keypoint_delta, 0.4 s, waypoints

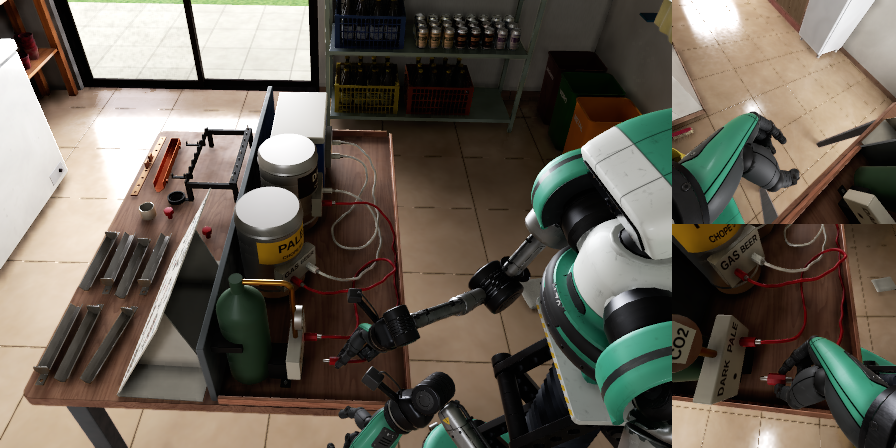R 13 990 637, -64 73 -25, 22 48 85, 5, tips 12 32 124, 16 61 126, 6 45 62, -10 43 56, -22 42 51. L 7 917 438, -51 68 53, 36 -38 85, 28, tips 15 -17 125, 15 -76 126, 7 -44 74, -10 -40 66, -21 -39 60. Base. Camera 1080, 0 68 73, 100 0 0

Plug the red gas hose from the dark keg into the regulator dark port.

R479501492500507518502502507t503511497i502489496m500500500r500500500l500500500 L500500500499501496502498504t500500500i500500500m500500500l500500500 B500500500
